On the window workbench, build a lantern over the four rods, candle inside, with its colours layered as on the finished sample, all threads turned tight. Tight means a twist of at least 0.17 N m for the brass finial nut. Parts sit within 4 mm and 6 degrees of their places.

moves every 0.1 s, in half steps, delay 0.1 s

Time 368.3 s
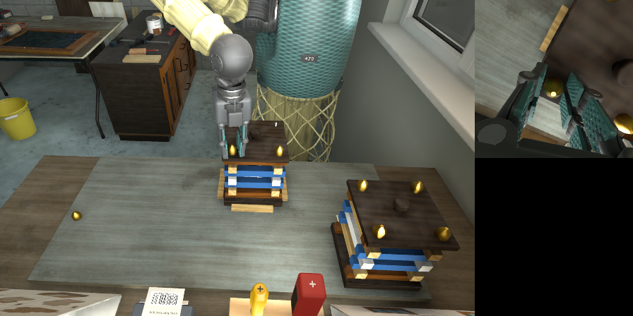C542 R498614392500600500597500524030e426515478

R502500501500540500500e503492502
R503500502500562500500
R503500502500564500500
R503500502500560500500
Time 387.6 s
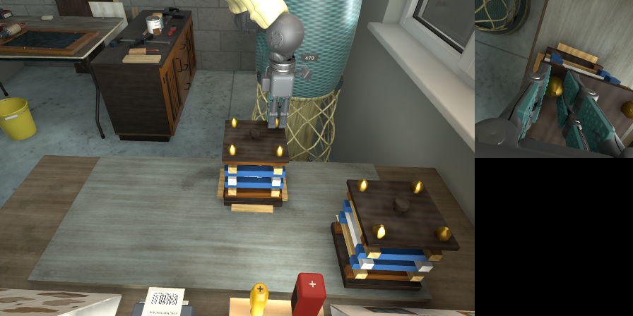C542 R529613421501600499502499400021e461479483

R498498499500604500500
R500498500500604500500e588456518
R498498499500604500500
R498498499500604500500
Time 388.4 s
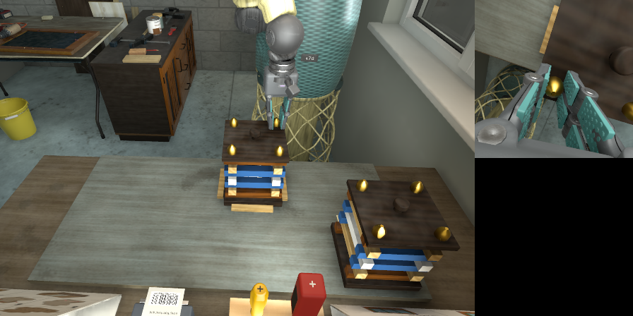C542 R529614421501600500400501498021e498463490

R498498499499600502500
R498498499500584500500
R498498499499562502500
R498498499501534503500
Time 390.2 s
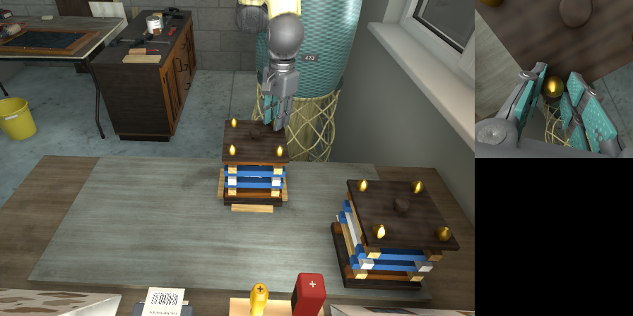C542 R529614421500600499436501577030e519460493

R500500500501406503500
R502500501500398500500
R502500501500396500500e399518488
R500500500500396500500
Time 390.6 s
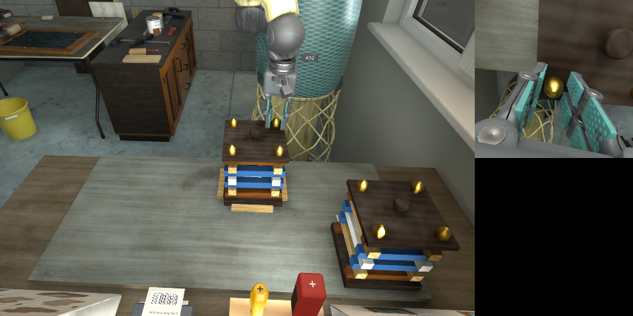C542 R529613421500600500401500512030e504461491

R500500500500398500500
R502500501500398500500
R502500501500396500500
R502500501500396500500e407544482
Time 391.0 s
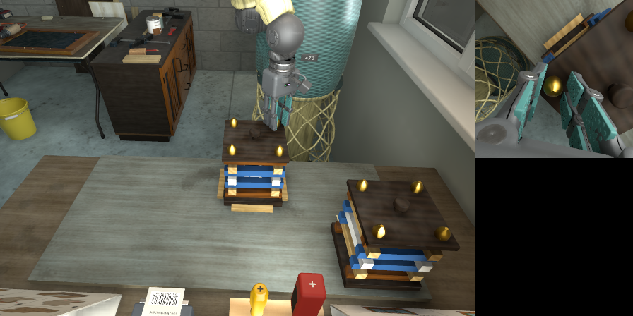C542 R529613421500600499421500439030e483467488

R500502500500398500500
R502502501500398500500
R502500501500398500500e419554482
R502500501500396500500
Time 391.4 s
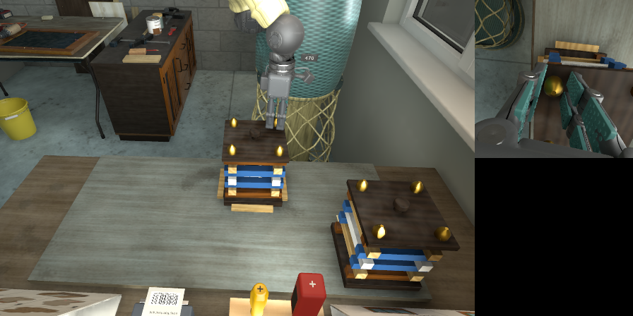C542 R529613421500600500487500401030e464477484

R500500500500396500500
R502500501500396500500e439554485
R503500499500398500500
R502500501500398500500e449554487
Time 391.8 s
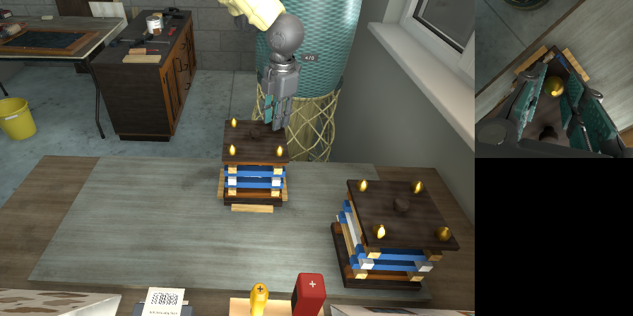C542 R529613421500600500561500420030e449488480

R502500501500396500500
R502500501500396500500
R503500499500396500500e461548487
R503502499500396500500
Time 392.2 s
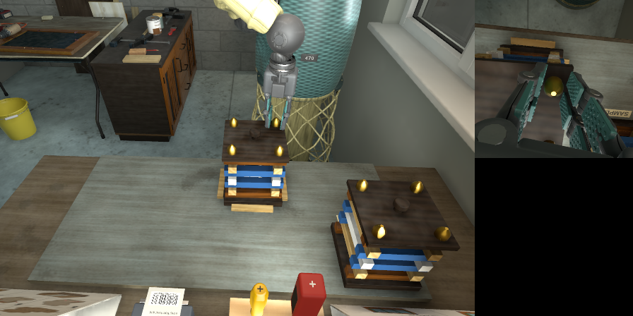C542 R529613421500600500599500486030e440499478

R500502500500400500500
R500500500500418500500
R502498501500442500470e482526496
R502500501500488500500
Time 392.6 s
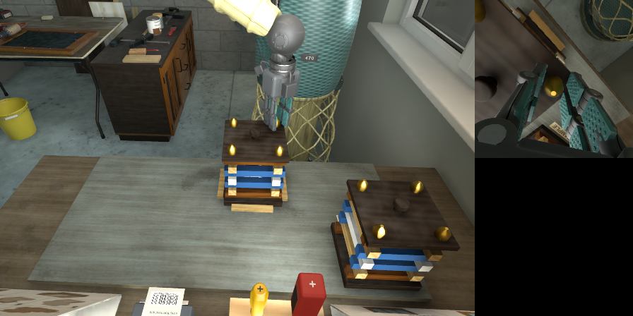C542 R529613421500600500586500550030e434508475

R500500500500536500500
R502502501500574500500
R502502501500596500500e524464508
R502502501500604500500
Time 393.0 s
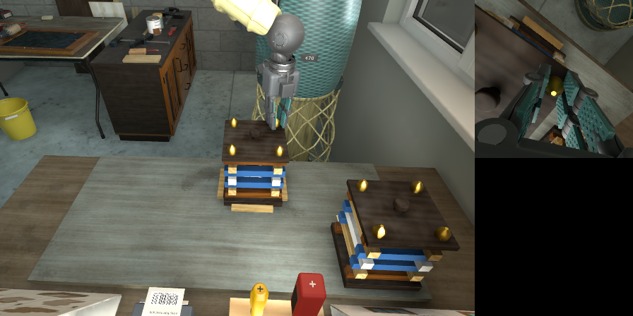C542 R529613421500600499596500529021e435506476

R502500501500606500500
R502500501500604500500e538456512
R500500500500604500500
R500500500500604500500
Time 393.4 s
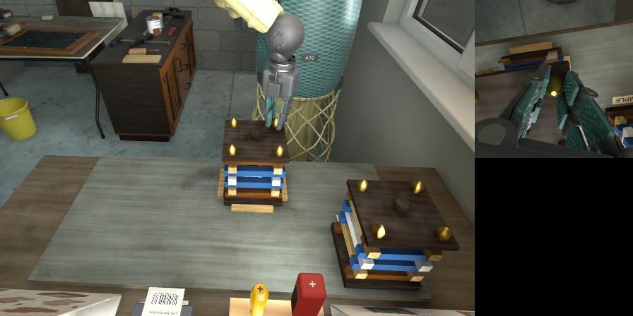C542 R529613421500600499584500446021e442496478

R500500500500604500500e551448513
R500500500500604500500
R500500500500604500500
R500500500500604500500e569448515
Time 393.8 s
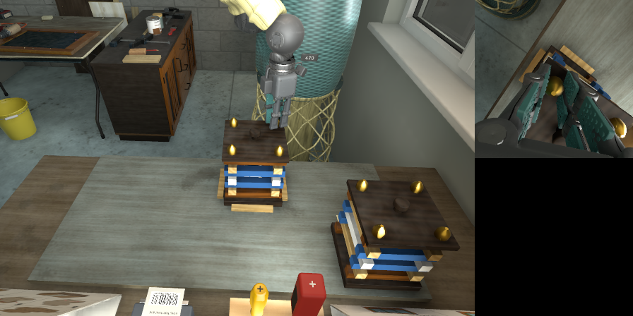C542 R529613421501600499521499402021e452486481

R500500500502604501500
R500500500502604501500
R500500500500604500500e588450515
R500500500499604502500
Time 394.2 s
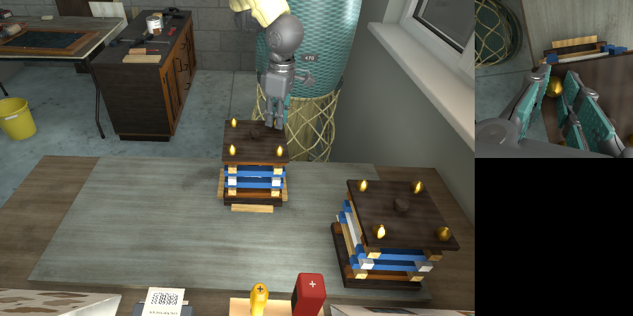C542 R529614421501600500454500411021e468474485

R500500500501604503500
R500500500502604501500e595466515
R500500500500602500500
R498500499499602502500
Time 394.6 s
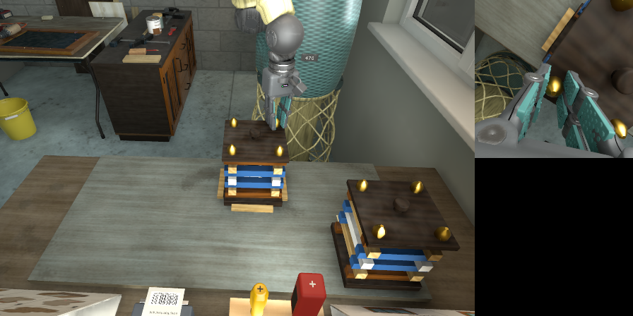C542 R529614421501600500402501479021e487466488

R498500499499604502500e597478511
R499498497501604503500
R499498497502600501500
R499498497499582502500
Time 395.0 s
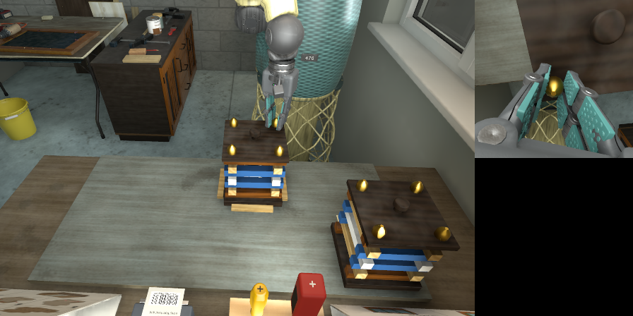C542 R529614421501600500415501553021e507461491

R499498497499560502500
R499498497499534502500
hold
hold
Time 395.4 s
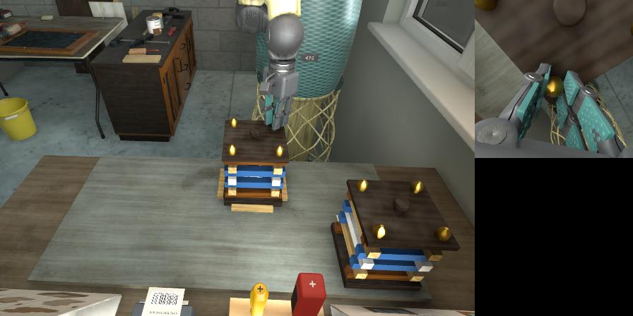C542 R529614421501600499441501581021e519460492

R500500500500500500500
hold
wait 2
R500500500500500500500
hold
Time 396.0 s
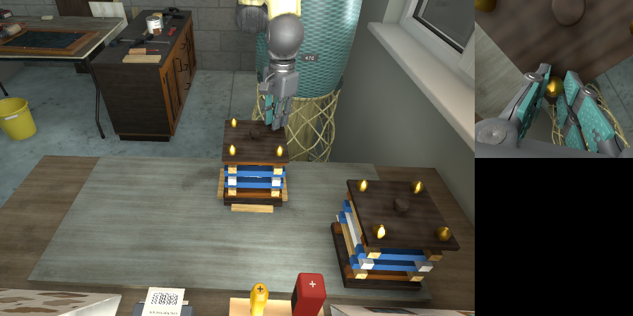C542 R529614421501600499443501582021e520460493

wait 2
R500500500500494500510
R500500500499472502509
R498498499499450502500
R498498499502426501500
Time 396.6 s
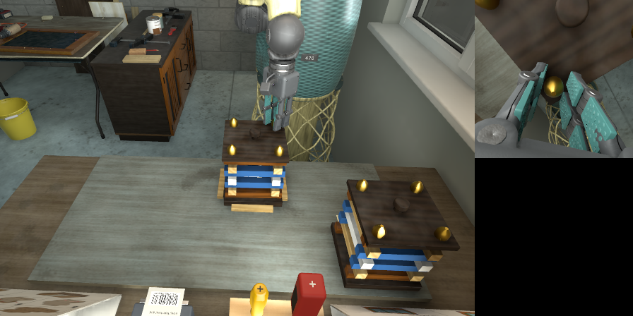C542 R529614421500600499436501577030e518460492

R500500500502406501500
R500502500500398500500
R502500501500396500500e401520488
R502500501500396500500
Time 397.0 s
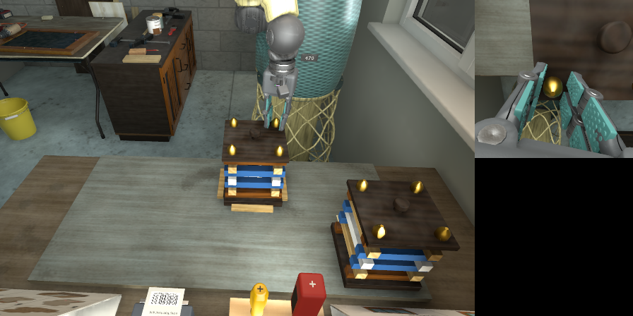C542 R529614421500600499402500522030e503462491

R500500500500398500500
R500500500500398500500
R502500501500398500500e405540483
R502500501500398500500
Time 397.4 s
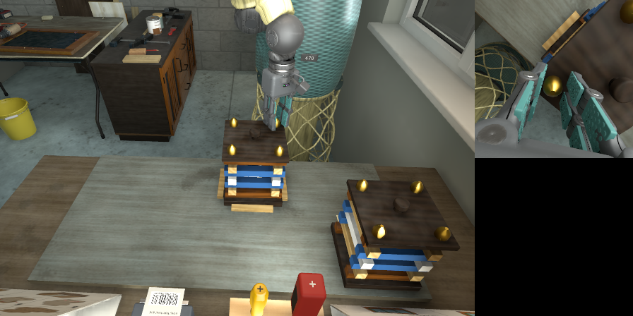C542 R529614421500600500415500447030e482468487

R500502500500396500500
R503502499500396500500e416552483
R503500499499398502500
R502500501500398500500
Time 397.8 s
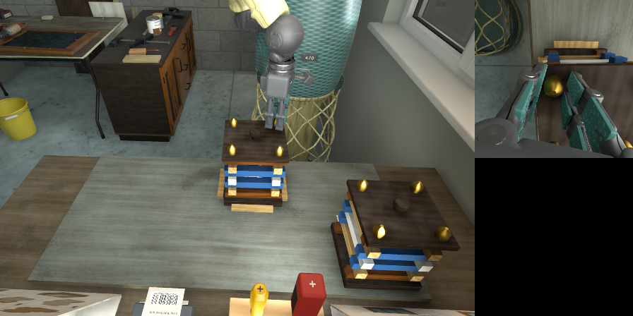C542 R529614421500600500477500403030e463478483

R502500501500396500500e430558484
R500500500500396500500
R500500500500396500500
R502500501500396500500e450552485
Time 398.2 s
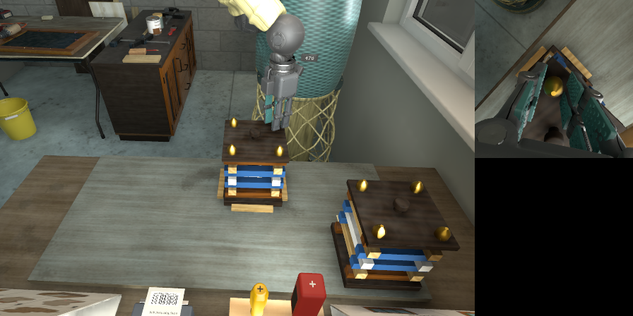C542 R529614421500600499552499415030e448489480

R503500502500398500500
R502502501500398500500
R500502500500396500500e462548488
R502500501500396500500
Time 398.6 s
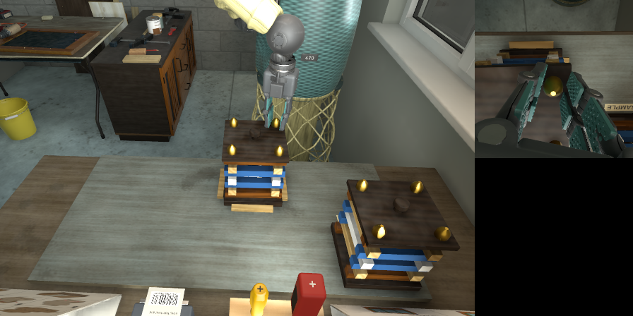C542 R529614421500600499597500476030e439500477

R500500500500400500500e470544491
R500500500500416500500
R502500501500442500470
R502500501500490500500
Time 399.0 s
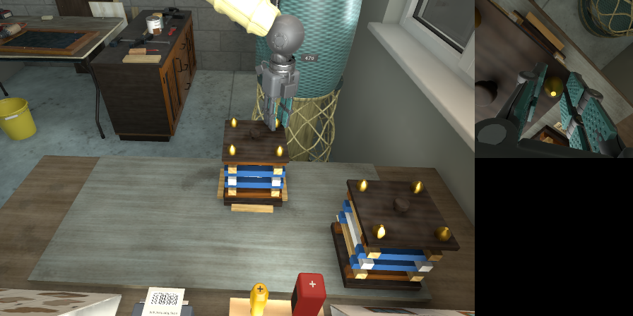C542 R529614421500600500589500546030e433509475

R502500501500536500500e506490501
R502500501500572500500
R502498501500594500500
R502498501500604500500e530458509
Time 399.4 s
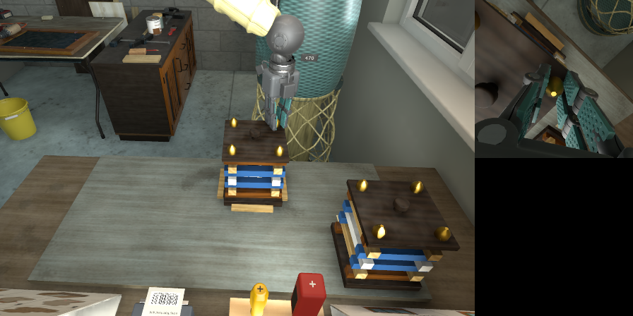C542 R529614421500600499596500529021e434507476

R502498501500606500500
R502498501500604500500
R502498501500604500500e539454513
R500498500500604500500
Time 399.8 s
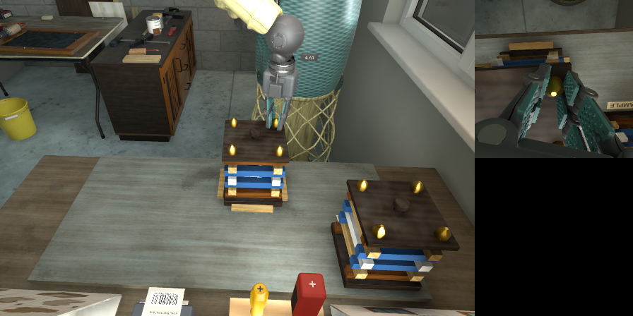C542 R529614421500600499589499454021e441497478

R500498500500604500500
R500498500500604500500e555448513
R500498500500604500500
R500498500500604500500
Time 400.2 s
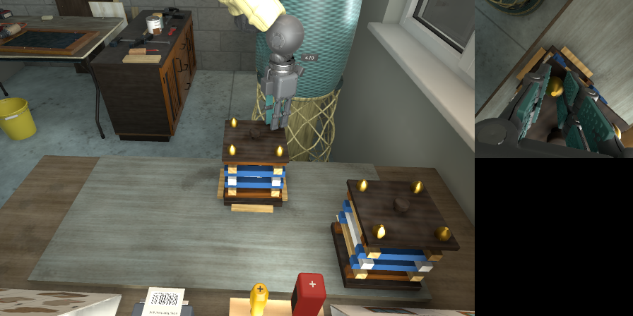C542 R529614421501600499530499405021e451486481

R500498500502604501500e573448515
R500498500502604501500
R500498500500604500500
R500498500500604500500e589454516
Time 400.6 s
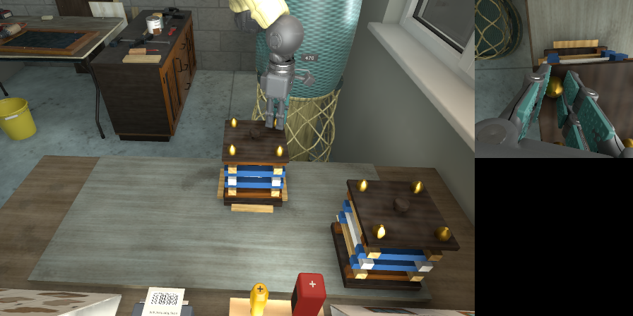C542 R529614421501600500454500411021e467475484

R500498500502604501500
R500498500502602501500
R500498500501602503500e595468515
R498498499501604503500
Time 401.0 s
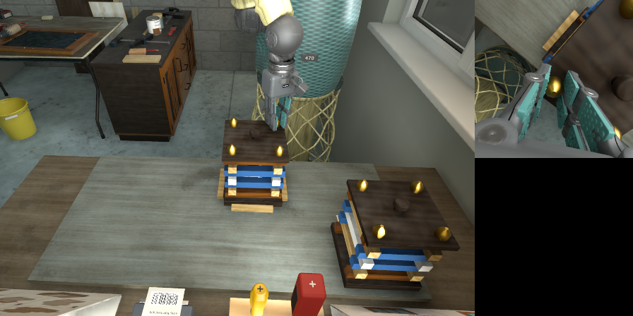C542 R529614421501600500405501469021e486466488

R498498499500604500500
R499498497500604500500
R499498497499600502500
R499496497499582502500
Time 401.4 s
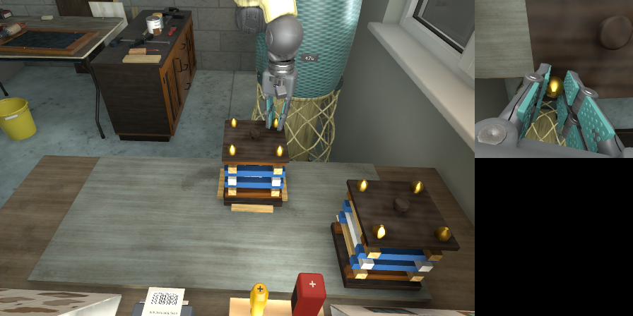C542 R529614421501600500411501545021e505461491

R499496497499560502500
R498496499499534502500
hold
hold
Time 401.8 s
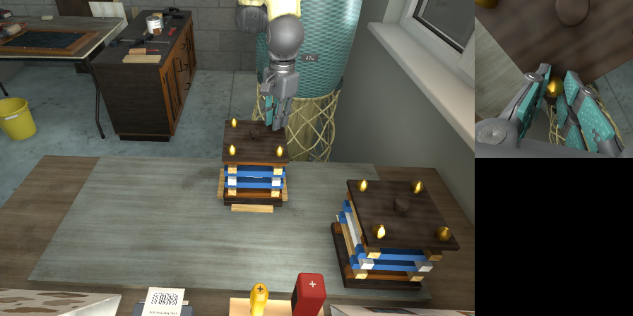C542 R529614421501600499441501581021e519460492

R500500500500500500500
R500500500
hold
hold
